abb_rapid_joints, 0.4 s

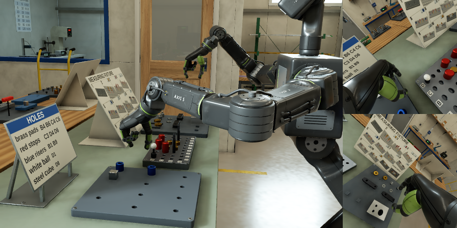R joints 51 74 -12 110 79 -96 19, 432 -404 223, 0 0 -100, 100 9 0, 28, tips 15 17 124, 15 76 125, 6 44 75, -10 40 66, -21 39 60. L joints 80 56 -78 101 75 -57 37, 542 199 71, -6 -21 -97, -97 24 1, 24, tips 15 -19 124, 15 -74 126, 6 -44 74, -10 -40 66, -22 -39 59. Torso joints 410. Base. Camera 296 1172 399, 14 -96 -22, -99 -15 2
T_ROB_R: MoveAbsJ [51.0,73.8,-12.5,109.8,78.7,-95.7,19.0], vmax, fine, tool0;
T_ROB_R: g_MoveTo 28.2;
T_ROB_R: Set_thumb [15.2,16.9,124.4];
T_ROB_R: Set_index [15.1,76.3,125.5];
T_ROB_R: Set_middle [6.4,43.9,74.7];
T_ROB_R: Set_ring [-9.8,40.1,66.1];
T_ROB_R: Set_little [-21.0,39.5,59.7];
T_ROB_L: MoveAbsJ [79.6,55.8,-77.9,100.9,74.9,-57.3,37.2], vmax, fine, tool0;
T_ROB_L: g_MoveTo 24.5;
T_ROB_L: Set_thumb [15.4,-19.5,124.4];
T_ROB_L: Set_index [15.4,-74.2,125.5];
T_ROB_L: Set_middle [5.9,-43.7,73.6];
T_ROB_L: Set_ring [-10.0,-40.2,65.8];
T_ROB_L: Set_little [-21.7,-39.1,59.2];
Set_torso [409.7];
Set_base [0.0,0.0,0.0];

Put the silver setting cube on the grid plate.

T_ROB_R: MoveAbsJ [51.1,73.7,-12.5,109.8,78.6,-95.7,19.0], vmax, fine, tool0;
T_ROB_R: g_MoveTo 28.5;
T_ROB_R: Set_thumb [14.6,16.7,124.7];
T_ROB_R: Set_index [15.4,76.1,125.4];
T_ROB_R: Set_middle [6.4,44.0,74.7];
T_ROB_R: Set_ring [-9.9,40.1,65.4];
T_ROB_R: Set_little [-20.7,39.5,59.7];
T_ROB_L: MoveAbsJ [80.5,56.5,-79.2,95.1,64.8,-62.0,41.4], vmax, fine, tool0;
T_ROB_L: g_MoveTo 24.0;
T_ROB_L: Set_thumb [15.8,-19.2,124.4];
T_ROB_L: Set_index [15.8,-73.6,125.5];
T_ROB_L: Set_middle [5.9,-43.7,74.6];
T_ROB_L: Set_ring [-10.1,-40.5,65.9];
T_ROB_L: Set_little [-21.0,-39.2,58.3];
Set_base [0.0,-0.1,0.0];
